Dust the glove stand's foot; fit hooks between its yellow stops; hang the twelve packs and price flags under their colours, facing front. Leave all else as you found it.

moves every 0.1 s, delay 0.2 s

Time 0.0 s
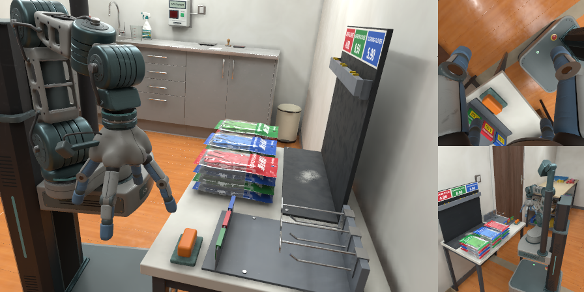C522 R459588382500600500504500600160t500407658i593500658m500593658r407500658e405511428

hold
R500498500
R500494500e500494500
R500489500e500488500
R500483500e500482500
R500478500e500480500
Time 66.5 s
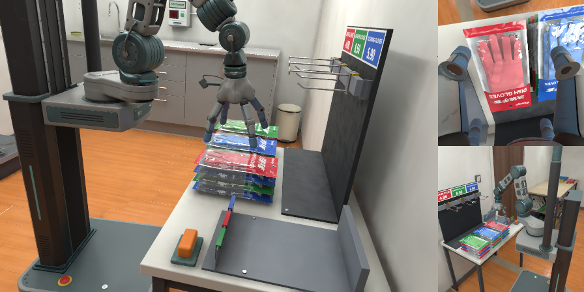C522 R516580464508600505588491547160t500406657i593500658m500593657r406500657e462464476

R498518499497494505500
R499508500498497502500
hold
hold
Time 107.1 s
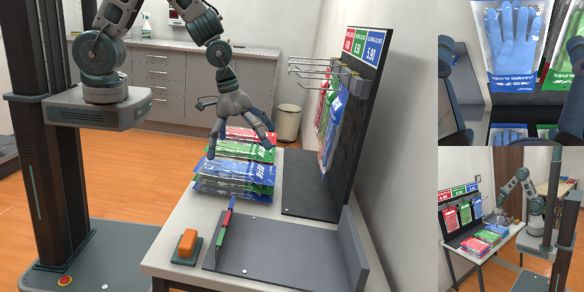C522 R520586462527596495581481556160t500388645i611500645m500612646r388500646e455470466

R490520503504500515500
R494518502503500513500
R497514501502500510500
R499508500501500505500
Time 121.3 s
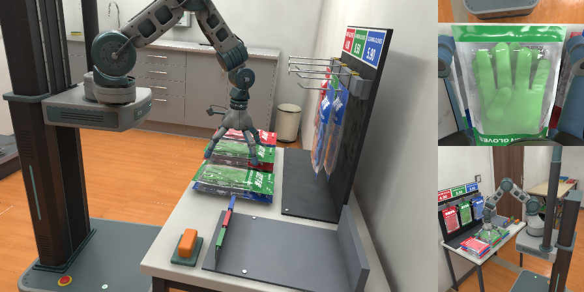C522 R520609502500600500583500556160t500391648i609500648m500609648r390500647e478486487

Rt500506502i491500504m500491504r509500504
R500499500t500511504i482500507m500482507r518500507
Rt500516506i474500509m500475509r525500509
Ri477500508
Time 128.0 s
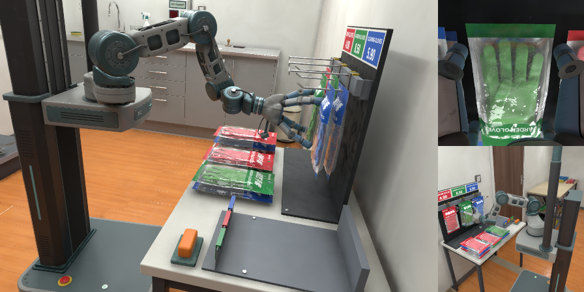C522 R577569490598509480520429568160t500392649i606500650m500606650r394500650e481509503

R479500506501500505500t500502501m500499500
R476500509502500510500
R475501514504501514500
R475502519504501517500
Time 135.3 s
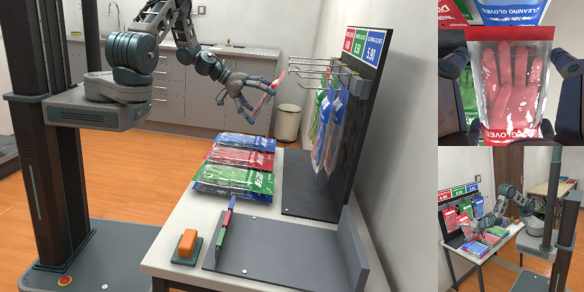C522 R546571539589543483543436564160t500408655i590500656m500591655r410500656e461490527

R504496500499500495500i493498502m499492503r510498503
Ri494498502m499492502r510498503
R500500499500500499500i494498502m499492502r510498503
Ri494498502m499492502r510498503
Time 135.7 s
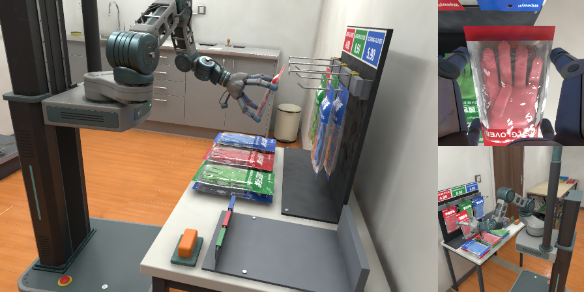C522 R548569538592534482537434565160t500408655i590500656m500591656r410500656e461493530

Rt500506502i493498502m499492503r510498503
R504496499500501500500i493498502m498492503r509498503
R511490497i493498502m498492503r509498503
R516488496500502501500i494498502m498492503r509498503
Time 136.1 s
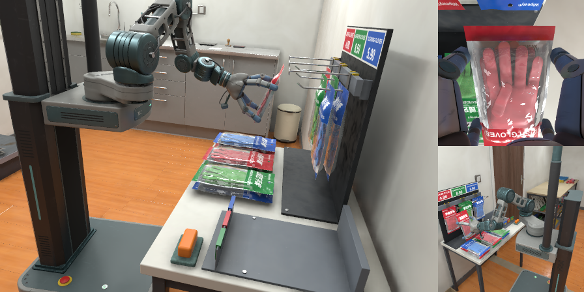C522 R548569538592534482537433565160t500409656i590500656m500591656r410500656e461493530

R517492496i494498502m498492502r510498503e508496491
R516497497501500500500i494498502m498492502r510498503
R515498496i494498502m498492502r509498503
R513500496i494498502m498492503r509498503
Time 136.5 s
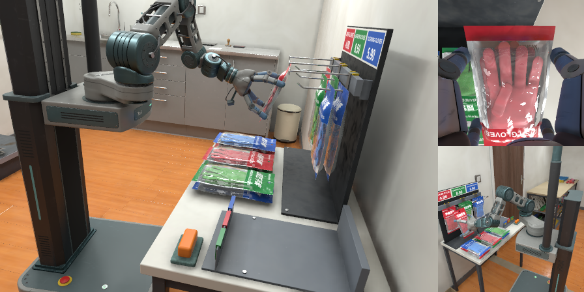C522 R555566537592535480539433564160t500409656i590500656m500591656r410500656e465492527

R512503497i493498502m498492503r509498503
R512506498499500499500i493498502m498492503r509498503
R514507497499500497500i494498502m498492502r509498502
R519507496499500494500i494498502m498492502r509497502
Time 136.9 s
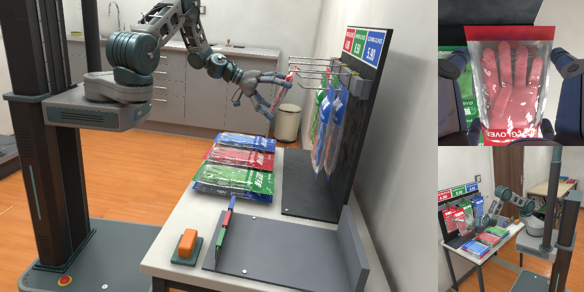C522 R560567535592534480538433564160t500409656i590500656m500591656r410500656e469493527

R527506493498500492500t499506502i494497502m498492502r509497502
R534505492498500490500i494497502m498492503r509497503
R538503491498500489500i494497502m498492503r509497503
R539503491497499489500i494497502m498492503r509497503
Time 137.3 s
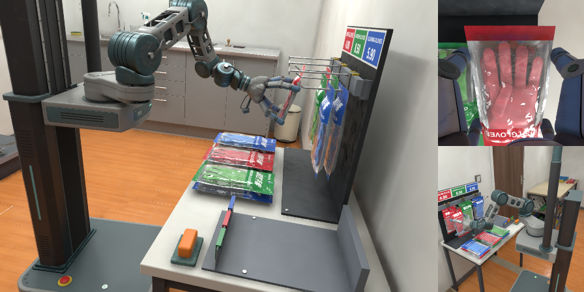C522 R572569533595524479531431565160t500409656i591500656m500591656r410500656e477503530

R537502491497499489500i494497502m498492503r509497503
R527502493498499491500i494497502m498492502r509497502
R513500497i494497502m498492502r509497502
R503499499500500498500i494497502m498492502r509497502
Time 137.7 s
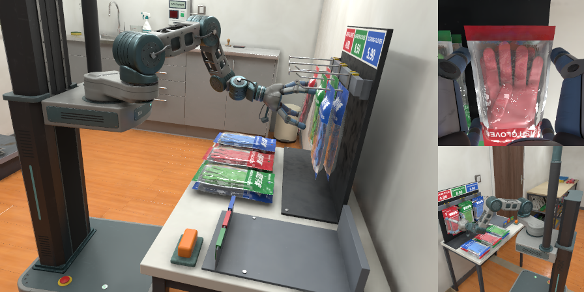C522 R586570530597509479521429568160t500409656i591500656m500591656r410500656e487515530

Ri494497502m498492503r508497503
Ri494497502m498492503r508497503
Ri494497502m498492503r508497503
Ri494497502m498492502r509497502
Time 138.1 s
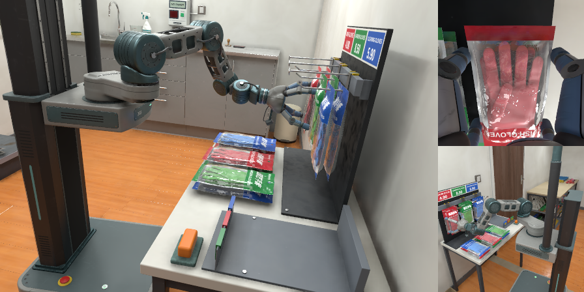C522 R587570530598507479520429567160t500409656i591500656m500591656r410500656e488516530

R500499501t499506502i494497502m498492502r509497502
Ri494497502m498492502r508497502
Ri494497502m498492503r508497503
Ri494497502m498492503r508497503
Ri494497502m498492503r508497503
Ri494497502m498492502r508497502
Rt500505502i495498502m499494502r506498502
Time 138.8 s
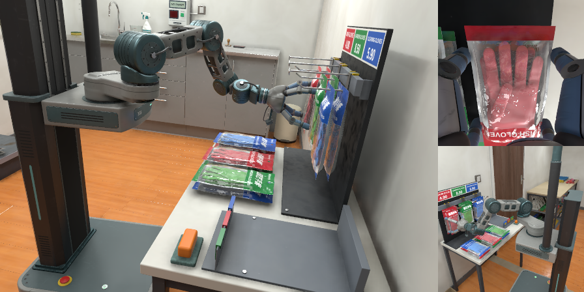C522 R587570530598507479520429567160t500409656i591500656m500591656r410500656e488516531

R499500500t500502501i498499501m500498501r502499501
Rt500499500i501500500m500501500r499500500
R498500501t500497500i503500500m500503500r497500500
R498500501t500495500i505500500m500505500r495500500
R496499501t500486494i514500494m500514494r485500494
R494499501t500478486i522500486m500521487r478500486
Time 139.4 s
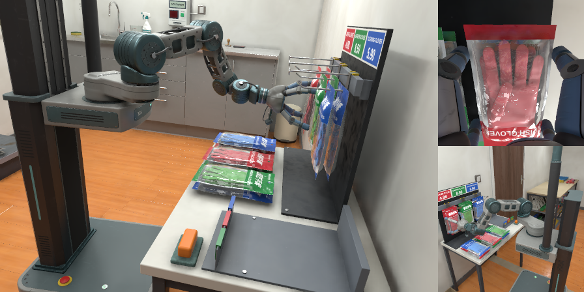C522 R586570531598507479519429567160t500405656i595500656m500596655r406500656e487516531

R489500502t500485489i515500489m500514490r485500489
R485501503500500501500t500495495i507500494m500506495r493500494e489498499
R481500504501500504500i500500499r500500499
R479500504502500507500t500501501
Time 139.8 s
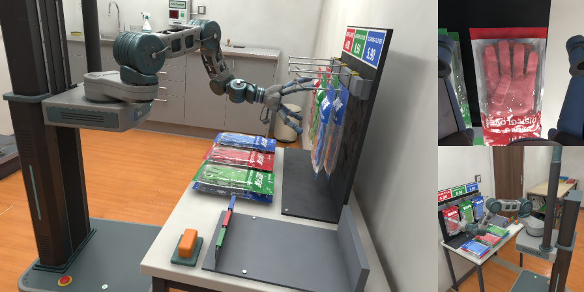C522 R582570532598508480520429568160t500388645i613500645m500612645r388500645e484515531

R477502505503500512500
R475503506503500516500
R473504506504500518500
R472506506504500519500
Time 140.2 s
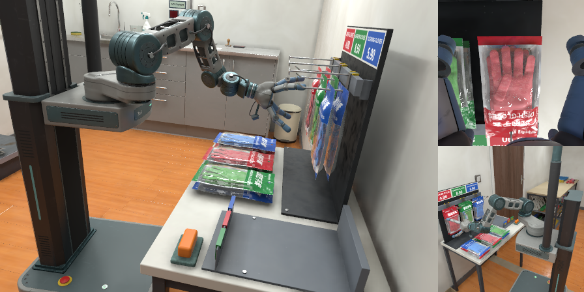C522 R573571533595523480530431565160t500389646i612500645m500612645r389500645e477504529

R473507506504500520500
R473508506505500520500
R474509506505500520500
R475511506504500520500
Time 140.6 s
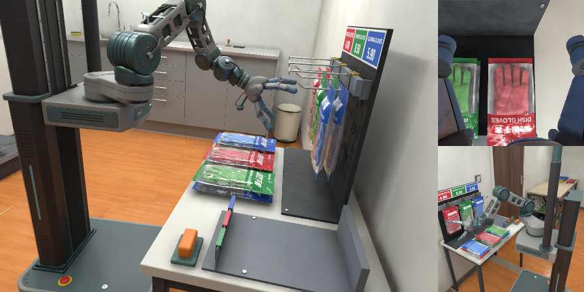C522 R561574536585549483548438562160t500389646i612500645m500612645r389500645e471490523

R475512506504500520500
R476512506505500520500
R476512506505500520500
R477514506505500520500
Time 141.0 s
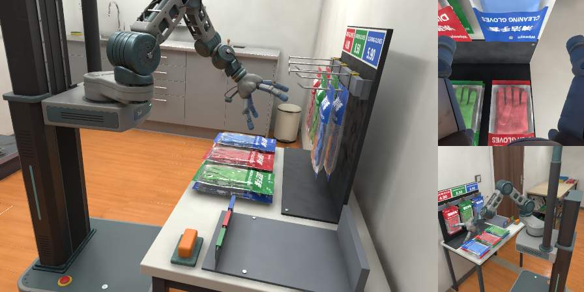C522 R549579538569571486564450559160t500389646i612500645m500612645r389500645e469483517

R477516506505500519500
R478517505504499519500
R479518505504499520500
R481520505505500520500
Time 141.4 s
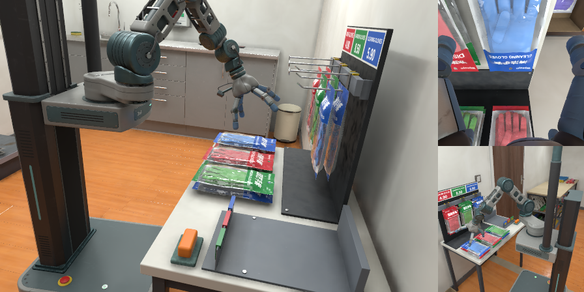C522 R539586540547588490575466557160t500389646i612500645m500612645r389500645e470480513

R483522504505500519500
R484523503505500519500
R488523503504500518500
R492521502504500516500e520517496
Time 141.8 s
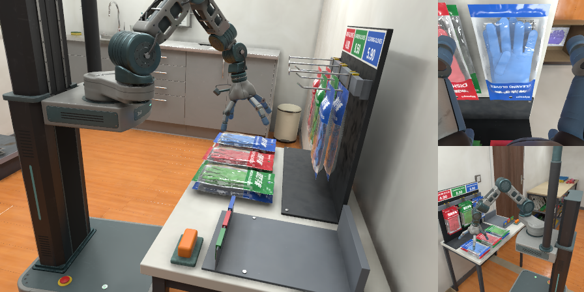C522 R530595542521598496582485556160t500389646i612500645m500612645r389500645e476482512

R495518501503500513500
R497514499503500509500
R499509500502500505500
hold
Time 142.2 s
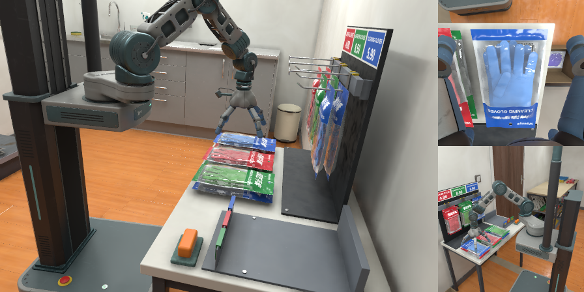C522 R527603542502600499583499556160t500389646i612500645m500612645r389500645e484489511

R500500500
hold
hold
hold
R501510499500499500500
